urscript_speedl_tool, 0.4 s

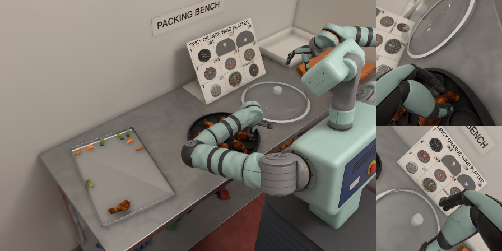R 449 782 1253, 0 100 0, -65 0 76, 81, tips 13 -10 103, 18 89 104, 3 90 105. L 251 1002 1074, -1 100 -9, -17 -9 -98, 21, tips 13 -23 105, 18 -56 105, 3 -58 105. Base. Camera 1024, -1 66 75, 100 1 0

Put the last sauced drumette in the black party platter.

speedl(in_tool([0.000, 0.000, 0.000, 0.00, 0.00, 0.00]), a=5) # right
rq_move(0) # right
set_thumb([0.000, 0.000, 0.000]) # right
set_index([0.000, 0.000, 0.000]) # right
set_middle([0.000, 0.000, 0.000]) # right
speedl(in_tool([-0.034, 0.041, -0.087, 0.00, 0.00, -0.04]), a=5) # left
rq_move(161) # left
set_thumb([0.000, 0.014, 0.000]) # left
set_index([0.000, -0.010, 0.000]) # left
set_middle([0.000, -0.006, 0.001]) # left
set_base([0.000, 0.000, 0.000])
